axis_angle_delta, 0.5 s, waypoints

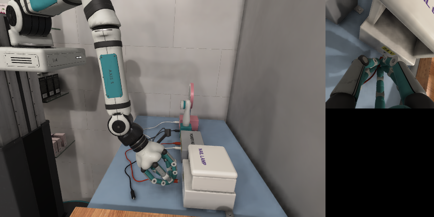R 619 -216 43, 65 -1 -76, -25 -95 -20, 9, tips 0 -13 146, 11 -4 145, 7 9 145, -7 11 146, -12 -6 146. Base. Camera 610 -741 467, -4 95 -32, 100 6 4

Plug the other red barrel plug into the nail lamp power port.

position: 0.2 0.2 0.1; rotation: 0.07 -0.08 0.99 3.1; gripper: 0.0; thumb: 0.0 0.1 -0.1; index: -0.1 0.1 -0.1; middle: -0.1 -0.1 -0.1; ring: 0.1 -0.4 -0.2; little: 0.2 0.3 -0.1
